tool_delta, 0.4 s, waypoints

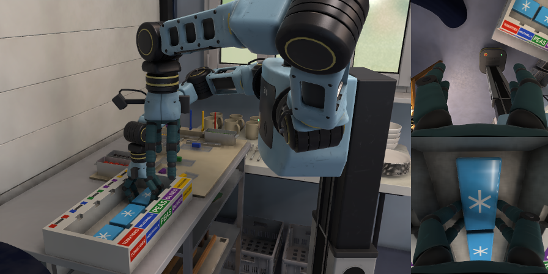R -191 589 1138, 4 100 -1, 94 -4 -34, 52, tips 19 -34 131, 19 35 131, -19 35 131, -19 -34 131. L -76 280 709, 0 100 0, -1 0 100, 112, tips 19 66 131, 19 -66 131, -19 -66 131, -19 66 131. Base. Camera 619, 0 32 95, 100 -1 0

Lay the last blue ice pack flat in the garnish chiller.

R500500499499501500504t500497500i500504500m500504500r500497500 L501500500500500500500 B500500500
